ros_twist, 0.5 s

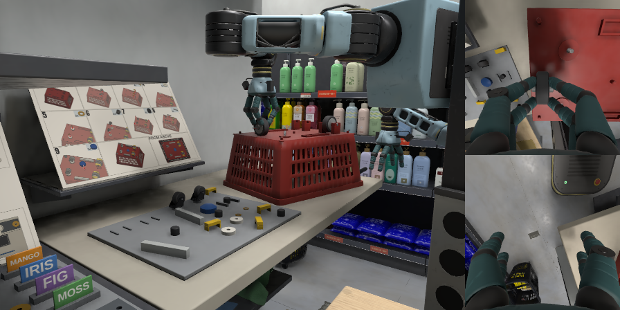R 334 -301 46, 0 0 -100, 0 100 0, 112, tips 19 -66 131, 19 66 131, -19 66 131, -19 -66 131. L 425 220 228, 0 0 -100, 6 -100 0, 13, tips 19 15 129, 19 -15 130, -19 -15 130, -19 15 130. Base. Camera -444 859 303, 84 -52 -17, -52 -85 0

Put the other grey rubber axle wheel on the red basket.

right_twist: {linear: {x: 0.000, y: 0.000, z: 0.000}, angular: {x: 0.00, y: 0.00, z: 0.00}}
right_gripper: {position: 0.112}
right_thumb: {thumb_x: 0.000, thumb_y: 0.000, thumb_z: 0.000}
right_index: {index_x: 0.000, index_y: 0.000, index_z: 0.000}
right_middle: {middle_x: 0.000, middle_y: 0.000, middle_z: 0.000}
right_ring: {ring_x: 0.000, ring_y: 0.000, ring_z: 0.000}
left_twist: {linear: {x: 0.023, y: -0.066, z: 0.060}, angular: {x: 0.00, y: 0.00, z: 0.30}}
left_gripper: {position: 0.000}
left_thumb: {thumb_x: 0.000, thumb_y: 0.000, thumb_z: 0.000}
left_index: {index_x: 0.000, index_y: 0.000, index_z: 0.000}
left_middle: {middle_x: 0.000, middle_y: -0.001, middle_z: -0.002}
left_ring: {ring_x: 0.000, ring_y: 0.000, ring_z: 0.000}
cmd_vel: {linear: {x: 0.000, y: 0.000}, angular: {z: 0.000}}
